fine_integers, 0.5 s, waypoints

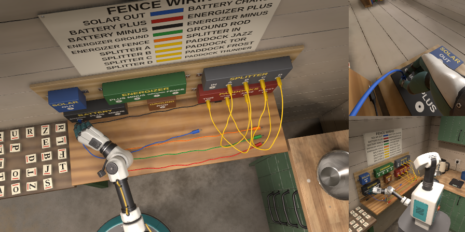R 638 -76 105, 87 23 -44, 22 61 76, 0, tips 19 36 124, 16 57 125, 7 45 62, -10 43 56, -22 42 51. Base. Camera 245 -340 1293, 26 -8 -96, -29 -96 0
63798,-7559,10462,7714,19706,7854,9,1926,3631,12424,1623,5742,12457,676,4538,6249,-1009,4280,5588,-2165,4156,5084,0,0,0

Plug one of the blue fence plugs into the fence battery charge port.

63607,-7501,10262,7786,19689,7784,0,1644,5127,11979,1779,4416,12042,668,4469,6339,-1008,4262,5603,-2110,4129,5110,22,-28,1
